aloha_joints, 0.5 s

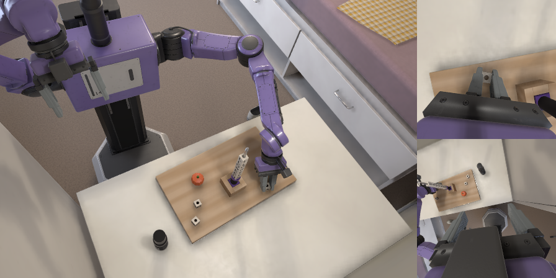R joints 156 24 78 71 -2 -132 99, 428 -101 473, 38 10 -92, 2 -99 -10, 94. L joints 112 55 60 78 84 66 -11, 660 370 44, 43 -10 -90, -23 -97 0, 20. Torso joints 719. Base. Camera 895 -52 1042, -42 27 -87, 41 91 8
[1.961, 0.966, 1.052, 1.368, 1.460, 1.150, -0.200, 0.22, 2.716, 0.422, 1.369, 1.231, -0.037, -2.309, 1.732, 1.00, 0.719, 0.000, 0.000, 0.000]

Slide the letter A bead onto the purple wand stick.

[2.152, 0.927, 1.051, 1.375, 1.421, 1.367, -0.162, 0.00, 2.716, 0.423, 1.369, 1.231, -0.037, -2.309, 1.732, 1.00, 0.719, 0.000, 0.000, 0.000]
